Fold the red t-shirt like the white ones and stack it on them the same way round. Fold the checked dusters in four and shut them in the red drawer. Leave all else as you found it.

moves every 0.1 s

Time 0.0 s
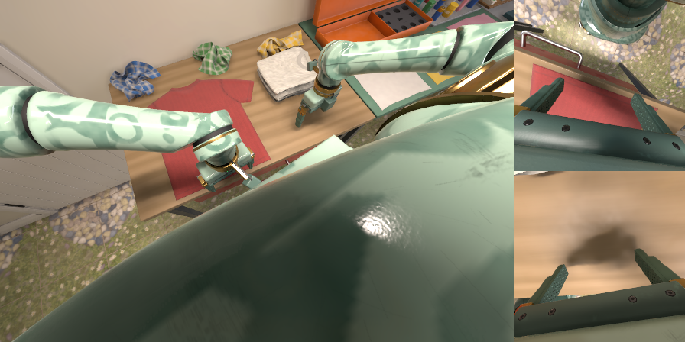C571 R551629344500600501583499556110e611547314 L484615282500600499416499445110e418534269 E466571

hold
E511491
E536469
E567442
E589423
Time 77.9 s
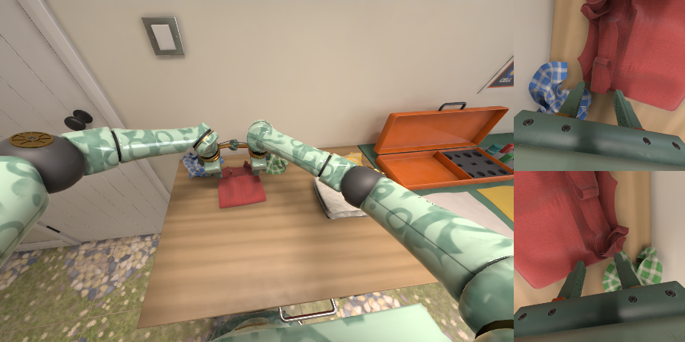C549 R501627364491595529488470595045e560576302 L465627358501595530515529406045e420547292 E492548

R505491473496498499500 L507492471496499499500
R505495471496499499496 L506494470497498499496
R505498470496499499500 L507498469497498499500
R506500471497498499497 L507500470497499499496
R506503472497498499500 L508504470496499499500
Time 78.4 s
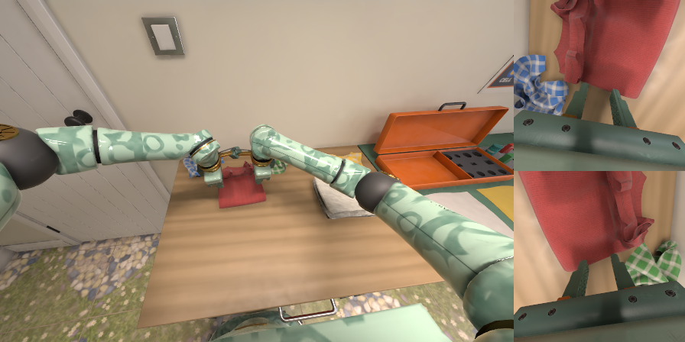C549 R504625350492597524485475596037e569579300 L469625343502597525518525405037e414543290 E492548

R505507472497498499496 L507507471496498499497
R505511472497498499500 L507511472
R505514474497498499500 L506513474497499500500
R504513480497499499500 L505513479
R503510486498499499500 L504510486498499499500
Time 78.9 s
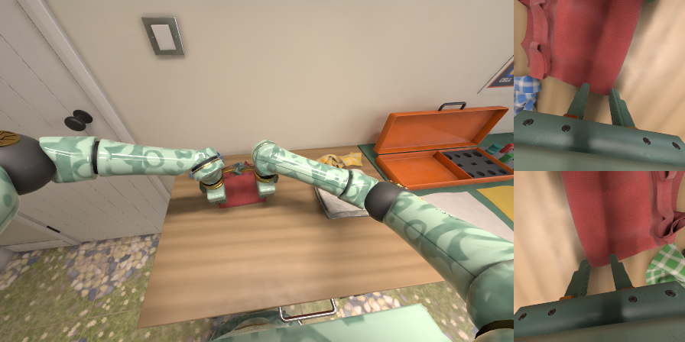C549 R506631338493598519482480596033e574583297 L472631331502598521520520404034e412545290 E492548

R501505493 L502505492
R500502497
hold
L500500500
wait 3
R500499500
hold
hold
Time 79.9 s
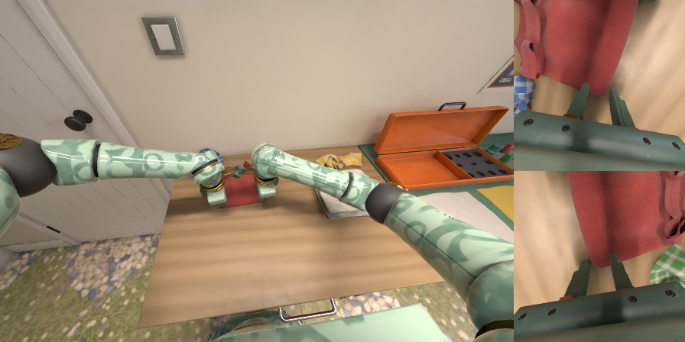C549 R506632337493598519481480596033e575584296 L472632329503598520521519404034e412546289 E492548

hold
R500501500 L500502500
R500504500 L499504499500501501500
R499507499 L498507499
R499509499500499500500 L498509499500502500500
R499509500 L498511499500502500500
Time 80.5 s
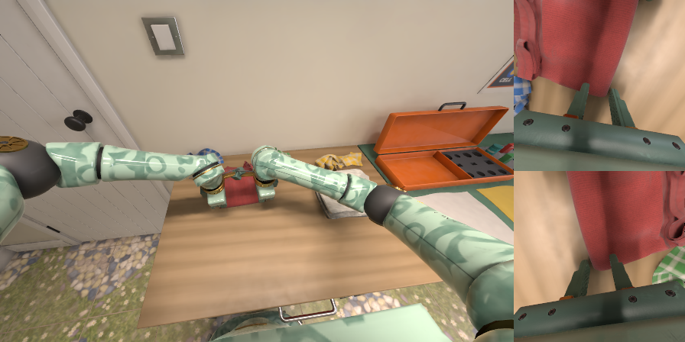C549 R505635337493598518481480596033e574585295 L471635329503598520519519404034e412547289 E492548

R499509500 L498510498
R499507499 L499508499500501501500
R500506499 L499505499
L499503500500501500500
R500501500500499500500
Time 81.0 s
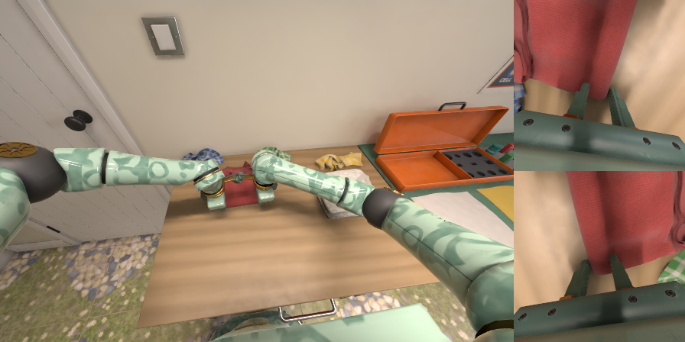C549 R505639337493598519480480596033e574586294 L471639329502598520517519403034e412550289 E492548

hold
L500499499
hold
R500500499 L500500500
R500501500 L500502500
R500502500
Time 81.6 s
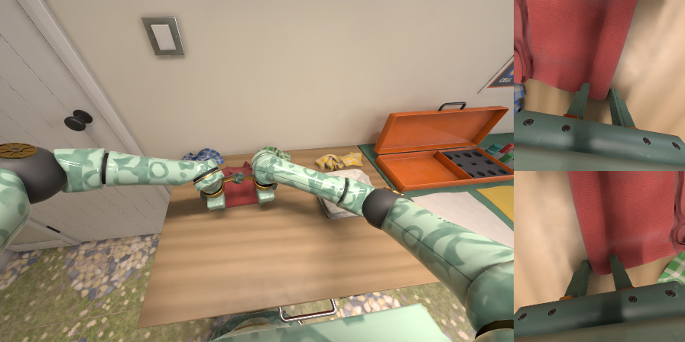C549 R505639337493598518480480596033e574586294 L471639329502598519517519403034e413550289 E492548

R500503500 L500502500
R499503500 L500502500
R499502500 L500503500
R500502500 L500503500
R500502500 L500502500
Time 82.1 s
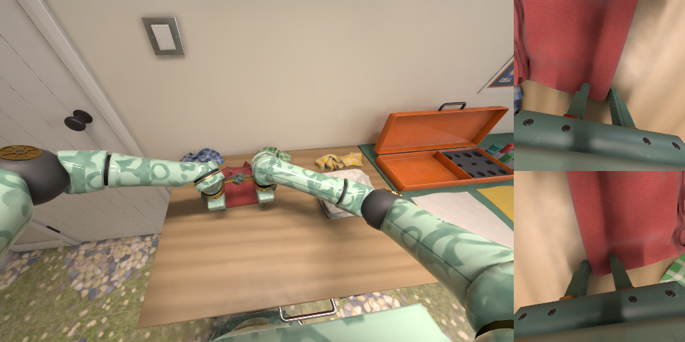C549 R505640337492598518480480596033e573587294 L471641329502598519517519403034e413551289 E492548

R500503500 L500502500
R500502500500500500497 L500502501
L500502501
R500502500
L501501500
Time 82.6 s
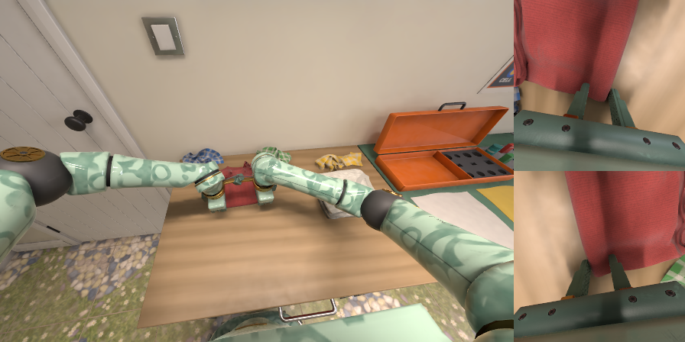C549 R505641338492598519480480596031e573587294 L471642330502598520517519403034e413552290 E492548

hold
L500501500
R500502500499500500503
hold
hold
R500502499500500500497
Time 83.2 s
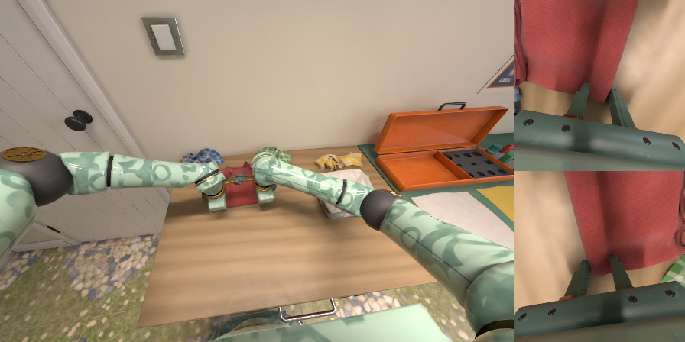C549 R505641338493598518479480596033e573587294 L471642330502598520517519403034e413552290 E492548

hold
hold
hold
L500502500
R500502499499500500496 L500502500500500500495
hold
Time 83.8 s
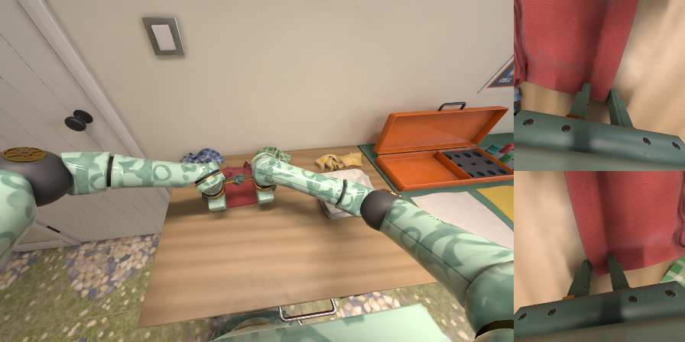C549 R505641338492598519479480596028e573587294 L471642330502598520517519403029e413552290 E492548

R500503500499500500493 L500502500500500500490
L500502500500500500490
R501503499499501500494 L500502499500500500497
hold
R501503499499500500493 L500503500500500500492
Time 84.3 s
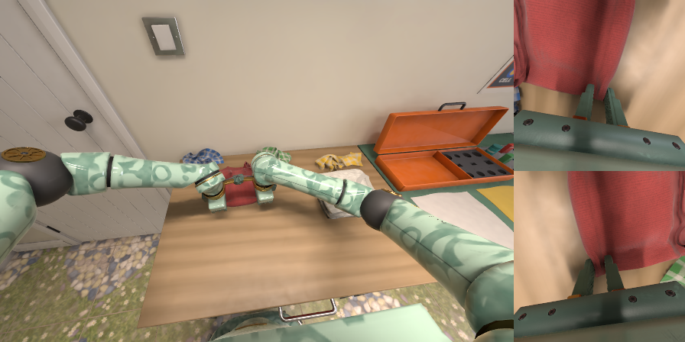C549 R505641338492598519480480596014e573587294 L471642330502598520517520403014e413552290 E492548

hold
R501503499499500500495 L500503499499500500496
hold
R501503499499500500496 L500503499499500500495
hold
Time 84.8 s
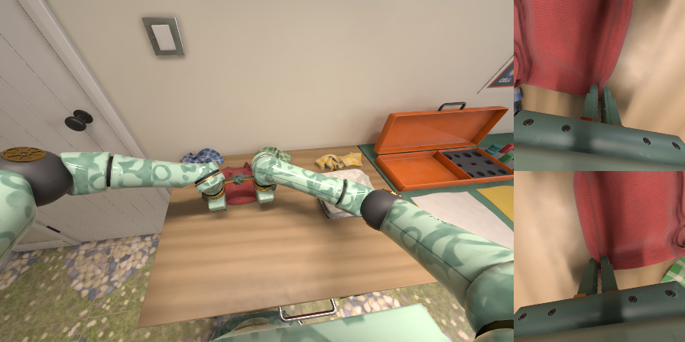C549 R505641338492598518480480596008e573587294 L471642330502598520517520403007e413552290 E492548

L500503499
hold
hold
L500502499
hold
L500503499
hold
hold
hold
hold
hold
hold
hold
hold
hold
hold
hold
hold
hold
hold
hold
hold
L500502499
hold
L500503499
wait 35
R502497499 L500498499499500500500
R502491498499501499500 L500491498498501500500
R502483498498502499500 L500482498497501500500
R502476497497502499500 L500475497497501500500
